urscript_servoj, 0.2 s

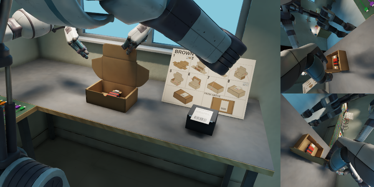R joints 63 33 -54 88 100 -87 -129, 670 -38 274, 35 51 -78, -92 34 -19, 0, tips 21 45 154, 25 67 156, 9 55 93. L joints 50 37 -34 78 101 -100 -137, 671 213 222, 29 -54 -79, 89 46 1, 27, tips 21 -25 153, 22 -91 155, 8 -54 93. Torso joints 567. Base. Camera -349 -413 575, 86 26 -44, 31 -95 5
servoj([1.1010, 0.5704, -0.9478, 1.5297, 1.7527, -1.5262, -2.2589]) # right
rq_move(255) # right
set_thumb([0.021, 0.045, 0.154]) # right
set_index([0.025, 0.067, 0.156]) # right
set_middle([0.009, 0.055, 0.093]) # right
servoj([0.8738, 0.6520, -0.6006, 1.3642, 1.7672, -1.7504, -2.3909]) # left
rq_move(197) # left
set_thumb([0.021, -0.025, 0.153]) # left
set_index([0.022, -0.091, 0.155]) # left
set_middle([0.008, -0.054, 0.093]) # left
set_torso([0.567])
set_base([0.000, 0.000, 0.0000])

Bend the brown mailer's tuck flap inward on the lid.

servoj([1.0673, 0.6273, -0.9635, 1.6633, 1.6579, -1.4218, -2.2564]) # right
rq_move(254) # right
set_thumb([0.022, 0.052, 0.151]) # right
set_index([0.026, 0.057, 0.152]) # right
set_middle([0.009, 0.054, 0.090]) # right
servoj([0.8713, 0.6518, -0.6014, 1.3648, 1.7668, -1.7495, -2.3905]) # left
set_middle([0.008, -0.055, 0.092]) # left
